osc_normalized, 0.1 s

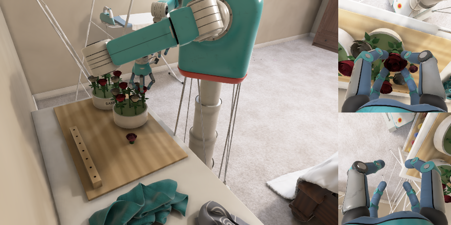R 303 -177 267, 0 0 -100, 93 36 0, 54, tips 0 -33 123, 34 0 123, 0 34 123, -33 0 123. L 303 76 194, 0 0 -100, -96 -28 0, 37, tips 0 25 122, 24 0 122, 0 -25 122, -26 0 122. Base. Camera -41 955 723, 19 -79 -58, -96 -26 4

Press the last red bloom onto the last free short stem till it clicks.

[0.000, 0.000, 0.000, 0.000, 0.000, 0.000, 0.15, 0.000, 0.000, 0.000, 0.000, 0.000, 0.000, 0.000, 0.000, 0.000, 0.000, 0.000, 0.000, -0.001, 0.000, -0.020, 0.000, 0.000, 0.000, 0.65, 0.000, 0.000, 0.000, 0.000, 0.000, 0.000, 0.000, 0.000, 0.000, 0.000, 0.000, 0.000, 0.000, 0.000, 0.000]
